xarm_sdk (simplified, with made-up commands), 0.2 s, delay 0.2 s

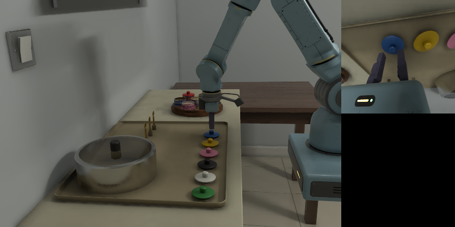R 448 -22 52, 1 1 -100, -11 99 1, 29. Base. Camera 369 1107 457, 18 -94 -30, -98 -18 -5
arm.set_servo_cartesian([448.2, -22.2, 51.7, 179.5, 0.4, -173.7])
arm.set_gripper_position(339)
base.move(0.0, 0.0, 0.0)

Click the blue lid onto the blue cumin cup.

arm.set_servo_cartesian([448.3, -23.8, 35.8, 179.5, 0.4, -173.7])
base.move(0.1, -0.2, 0.0)
